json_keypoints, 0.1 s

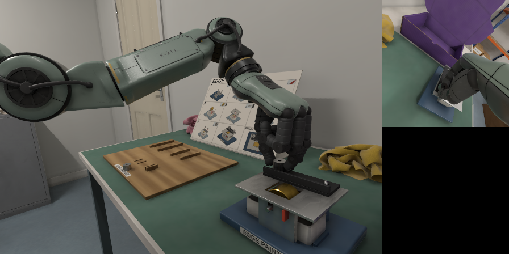R 685 -407 101, -2 1 -100, -15 -99 0, 7, tips 20 38 149, 22 75 149, 8 54 84, -14 50 74. Camera 310 -566 251, 68 70 -20, 71 -70 -7
{"arm": {"points": [687.1, -407.9, 220.8, 686.6, -393.7, 100.9, 682.6, -420.1, 100.8], "thumb": [20.1, 38.2, 148.7], "index": [21.5, 74.6, 149.4], "middle": [8.3, 53.5, 84.1], "ring": [-14.2, 50.2, 74.4]}}

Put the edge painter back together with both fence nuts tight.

{"arm": {"points": [687.7, -407.5, 221.7, 687.4, -392.2, 101.8, 683.1, -420.7, 101.6], "thumb": [21.5, 34.7, 148.2], "index": [20.2, 78.7, 149.5], "middle": [8.3, 53.4, 83.7], "ring": [-14.2, 50.2, 74.5]}}
